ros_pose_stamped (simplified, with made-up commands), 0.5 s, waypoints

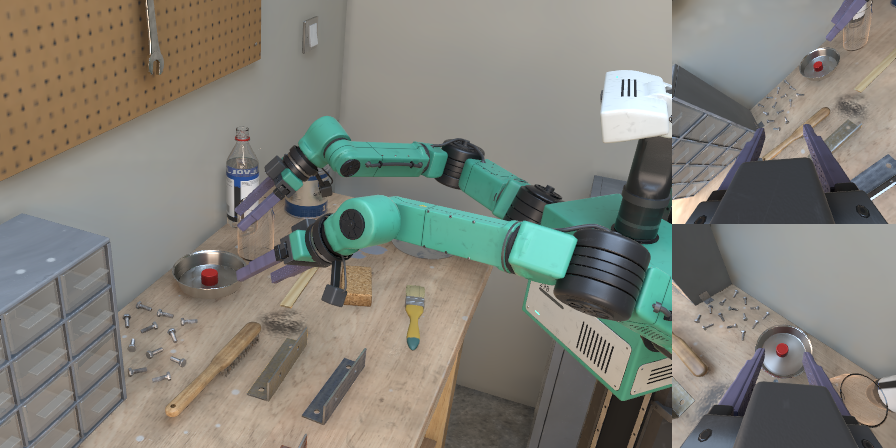R 520 -510 161, 70 -14 -70, -20 -98 0, 55. L 579 -202 223, 44 -62 -66, -90 -24 -38, 55. Camera 856 663 799, -37 -80 -47, -92 39 6
right_pose: {position: {x: 0.5196, y: -0.5097, z: 0.1607}, orientation: {x: 0.919, y: -0.090, z: 0.383, w: 0.039}}
right_gripper: {position: 0.0553}
left_pose: {position: {x: 0.5793, y: -0.2020, z: 0.2228}, orientation: {x: 0.674, y: -0.611, z: 0.406, w: 0.089}}
left_gripper: {position: 0.0555}

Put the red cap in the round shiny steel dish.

right_pose: {position: {x: 0.5167, y: -0.5090, z: 0.1666}, orientation: {x: 0.919, y: -0.090, z: 0.382, w: 0.038}}
left_pose: {position: {x: 0.5795, y: -0.2018, z: 0.2228}, orientation: {x: 0.676, y: -0.608, z: 0.406, w: 0.088}}
